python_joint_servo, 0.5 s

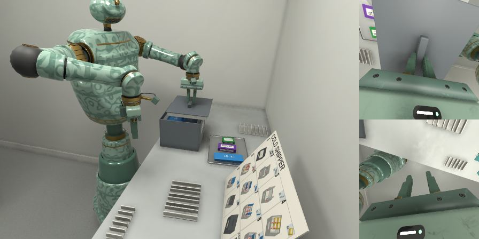R joints 117 65 -123 115 121 -90 32, 400 -330 1091, 0 0 -100, 66 -75 0, 36. L joints 75 20 -69 91 122 -133 36, 470 79 1093, -1 1 -100, -98 -20 1, 18. Torso joints 441. Base. Camera 848 -916 1498, -37 82 -44, 91 41 2
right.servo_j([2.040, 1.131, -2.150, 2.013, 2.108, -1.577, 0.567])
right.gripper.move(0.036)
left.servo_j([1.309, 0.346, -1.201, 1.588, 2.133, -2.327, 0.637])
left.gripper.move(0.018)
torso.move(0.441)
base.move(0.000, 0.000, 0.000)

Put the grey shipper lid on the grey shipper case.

right.servo_j([2.039, 1.130, -2.149, 2.013, 2.109, -1.576, 0.566])
left.servo_j([1.276, 0.386, -1.225, 1.715, 2.111, -2.286, 0.698])
left.gripper.move(0.010)
